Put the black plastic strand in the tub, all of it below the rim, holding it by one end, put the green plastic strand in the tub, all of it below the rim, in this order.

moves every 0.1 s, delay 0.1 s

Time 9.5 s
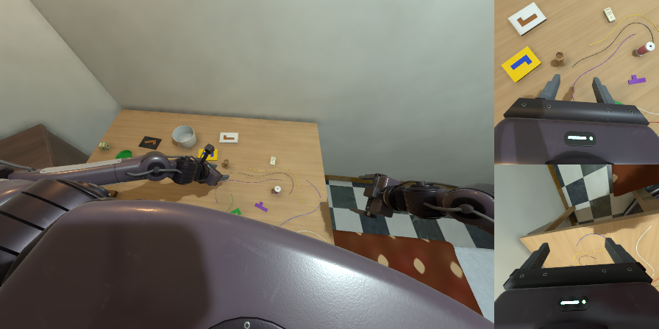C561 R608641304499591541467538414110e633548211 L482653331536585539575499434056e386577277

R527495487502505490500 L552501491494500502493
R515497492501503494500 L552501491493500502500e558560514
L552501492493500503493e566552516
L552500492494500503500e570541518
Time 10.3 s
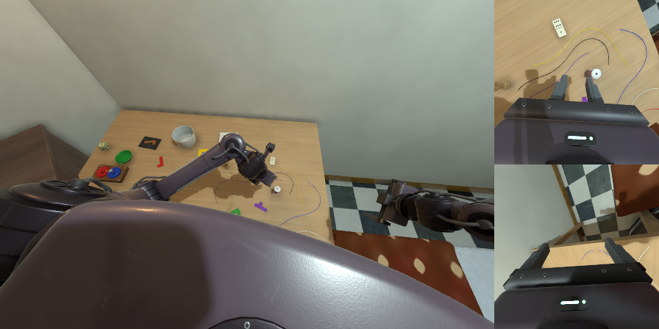C561 R615640300510590543466543416110e632546205 L526653326529593524576493435028e433612288

L548508492493500503497e551487529
L541515492493500506500e550485524
L533521493492500509500e550480521
L525526494491499512500e550477516
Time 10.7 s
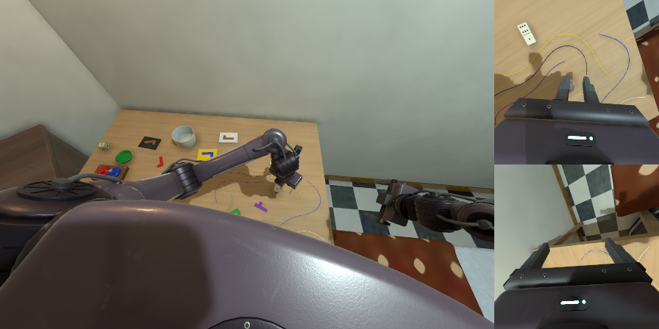C561 R615640300510590543466543416110e631546205 L548660323519598512576493436024e462605303

R499499499 L518528495492499513500e549479507
L512527495493500511500
L508523496494500509500
L502513498497500505500
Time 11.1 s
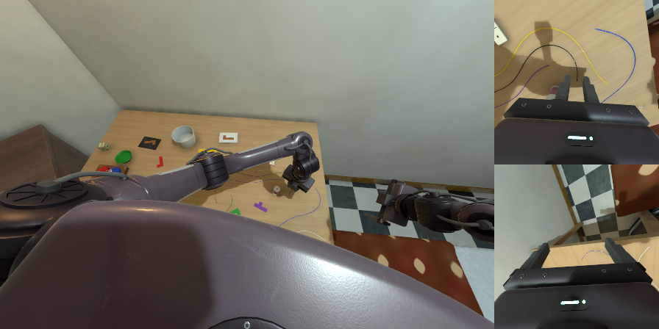C561 R615640300510590543466543416110e631546205 L554672321501600500578500437024e480597304

L499503499
hold
hold
hold
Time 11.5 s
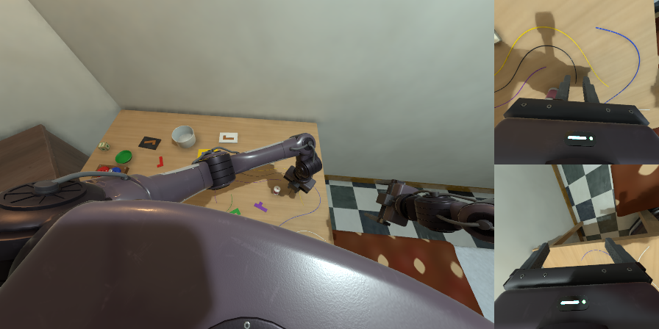C561 R615640300510590543466543416110e631546205 L554673321500600500578500437024e482596304

hold
hold
R498499499 L498499498
hold
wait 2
